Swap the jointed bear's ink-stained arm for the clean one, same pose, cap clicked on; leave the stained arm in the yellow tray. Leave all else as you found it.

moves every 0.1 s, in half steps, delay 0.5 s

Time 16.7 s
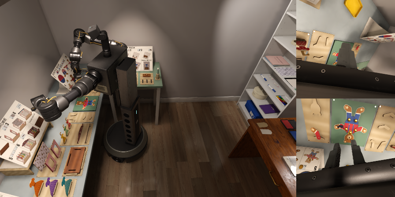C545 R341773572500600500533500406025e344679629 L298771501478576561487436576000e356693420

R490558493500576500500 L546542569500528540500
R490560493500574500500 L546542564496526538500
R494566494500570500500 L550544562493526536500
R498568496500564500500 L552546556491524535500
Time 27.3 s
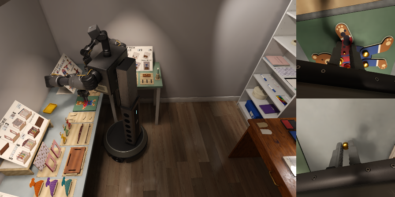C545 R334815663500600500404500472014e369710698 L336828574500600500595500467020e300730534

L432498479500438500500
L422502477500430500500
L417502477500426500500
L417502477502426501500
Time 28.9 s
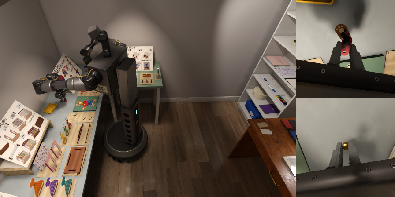C545 R334815663500600500404500472014e369711698 L287817559500600500532500595020e294721506

L443500484501448503500
L456500487499458502500
L469500492500472500500
L481500497500482500500
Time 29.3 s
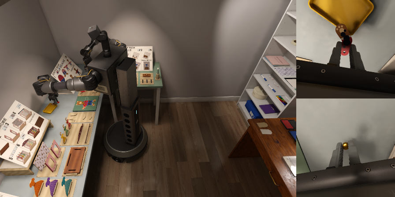C545 R334815663500600500404500472014e369711698 L269817554501600500478500597020e295723506

L491500496
hold
hold
L500500500
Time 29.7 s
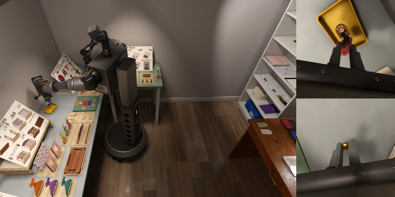C545 R334815662500600500404500472014e369711698 L257817550500600500441500581020e295725510

hold
L500502500500498500500
L502518501
L503536502
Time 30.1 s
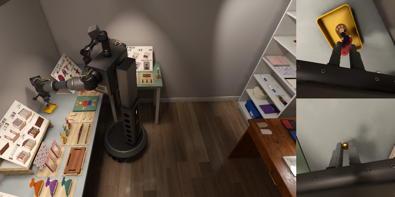C545 R334815663500600500404500472014e369711698 L254817549500600500435500576020e295726511

L505542503
L503538502
L503534499
L501526498500500500511
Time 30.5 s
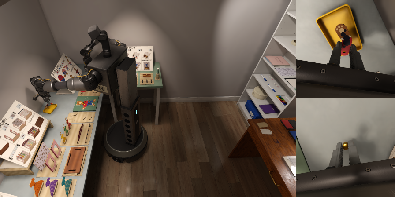C545 R334815663500600500404500472014e369711698 L254818549500600500435500576020e295726511

L500516500
hold
hold
hold
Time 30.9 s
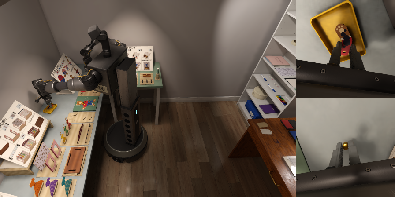C545 R334815663500600500404500472014e369711698 L255827550500600500434500575020e296731514

hold
L500484500
L500466500
L500452500
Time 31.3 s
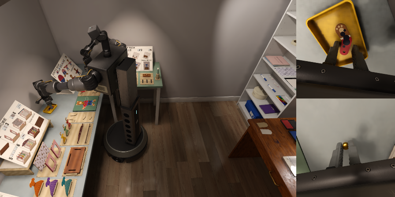C545 R334815663500600500404500472014e369711698 L255830550501600500434501575031e297734516

L506450502500502500500
L527454513501504503500e491466470
L555466529499508504500
L575482542499510504500
L587496550499512504500e499492497
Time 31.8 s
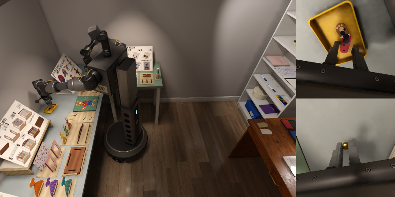C545 R334815663500600500404500472014e369711698 L255826550500600500434500575031e296731514

L590504552498512506500e499490516
L592504553498512506500
L588504558499512504500e501496542
L586506562499514504500e503492557
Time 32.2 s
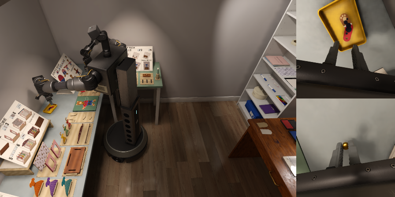C545 R334815662500600500404500472014e369711698 L260817553498600500437499577031e295725508

L581504566498514506500e507496569
L579504569498512506500e512488584
L574504573498512506500e518490593
L570504580498512506500e526500599
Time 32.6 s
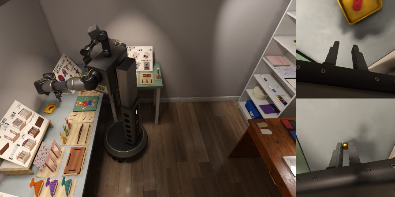C545 R334815663500600500404500472014e369710698 L277817562494600499443497582031e295724510

L566506582497512505500e532496600
L560506583497512505500e540488606
L554504581498512506500e544494596
L548504572499510504500e544502582
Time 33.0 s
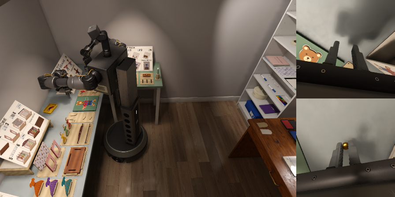C545 R334815663500600500404500472014e369710698 L297818578489599499452495588031e296722525

L537504556498508503500
L525502535
L511500517502502501500
hold
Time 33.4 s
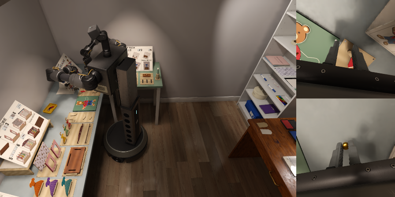C545 R334815663500600500404500472014e369711698 L311819595484599499460495592031e303721547

hold
hold
L500514500
L502526501499500502500
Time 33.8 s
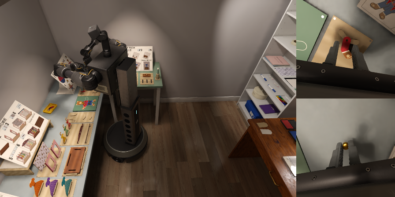C545 R334815663500600500404500472014e369711698 L319820607482598498466495594031e311721561

L502530501501500503500
L500526500
L500522500
L500516500
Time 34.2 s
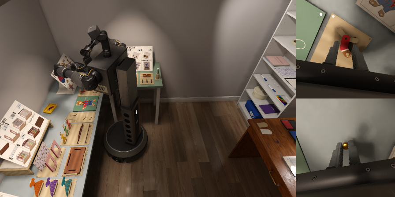C545 R334815662500600500404500472014e369711698 L319820608481598499466494594031e311722561

L500510500
hold
hold
hold
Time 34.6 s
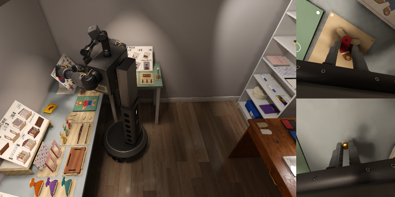C545 R334815663500600500404500472014e369711698 L319826608480598499466494594031e312726561

L500498500500500500469
hold
hold
hold
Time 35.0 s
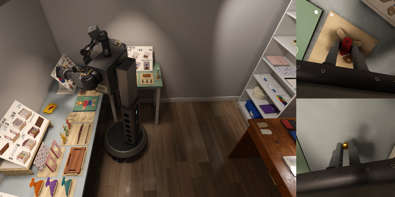C545 R334815663500600500404500472014e369711698 L319828608480598499466494594031e313728562

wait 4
L500482500
L502462497
L506454487501492498500
R501500496 L513456473503482495500e479468477
R498500477 L523472451506466492500e474470466
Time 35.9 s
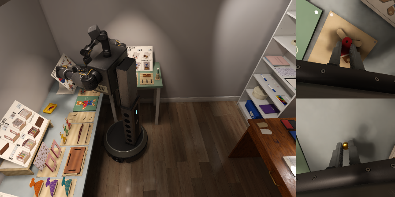C545 R334815663500600500404500472014e369711698 L319828608480598499466494594020e313728562

R495498453 L532492433508452488500e470486454
R491498427 L539500415509440487500e468504440
R485500406 L542500410507436486500e467496437
R484500394 L543500413505438484500e474498442
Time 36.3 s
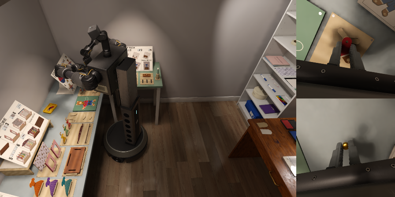C545 R334815663500600500404500472014e369711698 L319823608480598499466494594020e311724560

R488500391498500499500 L537502422503444485500e476506441
R486498397 L532502437500454488500e480516446
R488500409 L525506452501464491500e489518459
R491500427 L515514469499476494500
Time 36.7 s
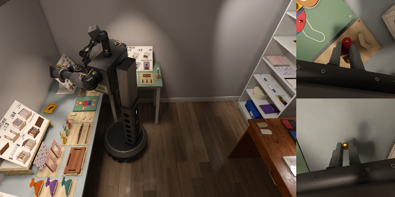C545 R333815654500600500404500472014e364711693 L326818594488599500436492576020e305720551

R494500451 L507522486499488497500
R497500479 L504518498
hold
hold
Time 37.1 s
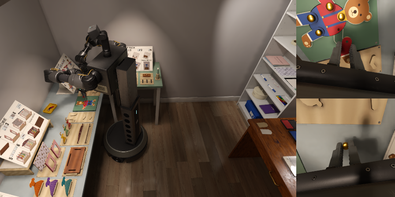C545 R330815631500600500404500472014e353713678 L334818578497600500410498544020e300721538

hold
L500510500
L500520500
L502520501
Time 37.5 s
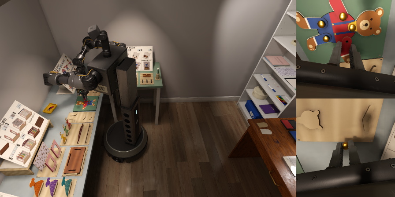C545 R328815620500600500404500472014e348715669 L336822573500600500406500533020e299725535

R500500500 L502516501
L500514500
L500514500
L500508500
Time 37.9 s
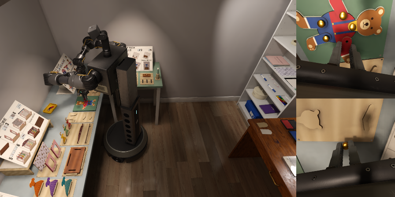C545 R329815620500600500404500472014e348715669 L336822574500600500406500533020e299726535

hold
L500500500
hold
L500500500500500500511
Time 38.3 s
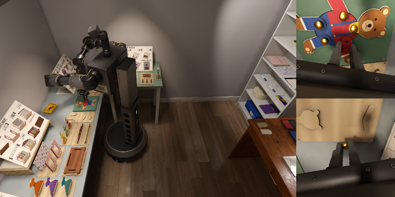C545 R328815620500600500404500472014e348715669 L337826574500600500406500533020e300729535

hold
hold
hold
L500496500
L500480500
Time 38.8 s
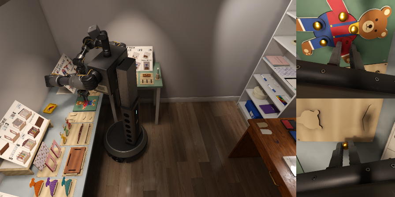C545 R329815620500600500404500472014e348715669 L337827574500600500406500533020e300730535

R501500496 L499460497
R504500479 L498440484
R507500457 L495434468
R510500430e476502441 L490454436
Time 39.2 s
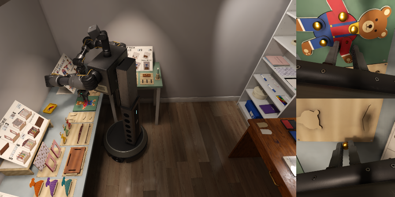C545 R328815620500600500404500472014e348715669 L337828574500600500406500533031e300730535

R513502408 L485484406
R514502395 L481498391e483492395
R514502392 L481502391e488494387
R516504393 L481500394e497496381
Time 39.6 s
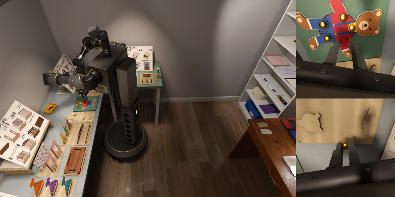C545 R329815617500600499404500472014e348715668 L336818572500600500406500533031e299724534

R515504397 L482500397e506498375
R514504402 L484500401e513496375
R513508411 L486500409
R508518441 L489500430
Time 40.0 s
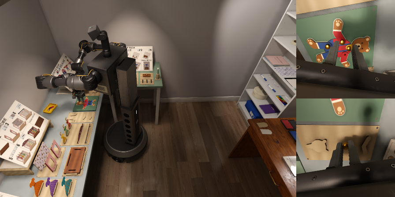C545 R332816598500600500404500472014e342717653 L333814553500600500406500533031e295719517

R504524472 L491500456
R502518494 L496500481
hold
hold
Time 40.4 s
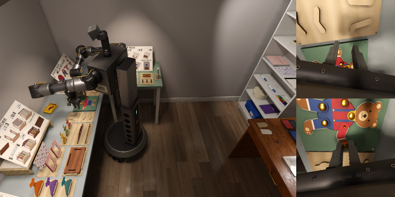C545 R335817576500600500404500472014e340720632 L329814531500600500406500533031e296718490

hold
R500512500
R501524503
R501526503
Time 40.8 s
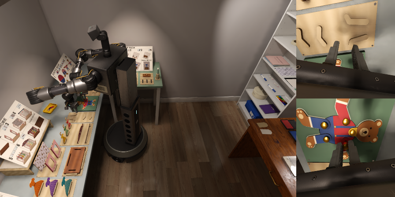C545 R336821570500600500404500472014e340724624 L327814522500600500406500533031e299718476

R499520502
R500514500
R501510498e503516499
R503508499e503520502
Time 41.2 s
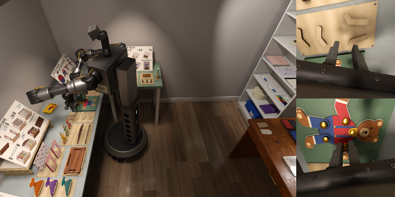C545 R336822570500600500404500472014e340724624 L328814522500600500406500533031e299718476

R502510501e503522502
R502510501e503516499
Re502510497
hold
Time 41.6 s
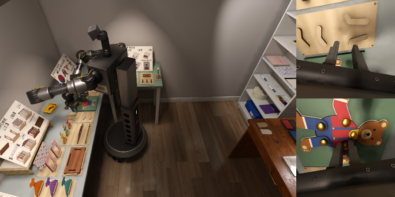C545 R335826571500600500404500472014e341728624 L328814522500600500406500533031e299718476

hold
R500504500
R500500500
R500498500
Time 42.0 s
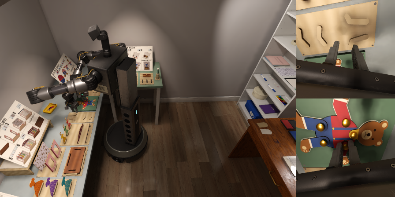C545 R336827571500600500404500472014e341730625 L328814523500600500406500533031e299718476

R500494500
hold
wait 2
R502502501
R502506501500500500512
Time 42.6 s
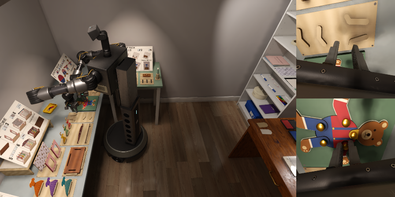C545 R335826570500600500404500472014e341730625 L327814522500600500406500533031e299718476

R500504500
hold
hold
R500498500
R500482500
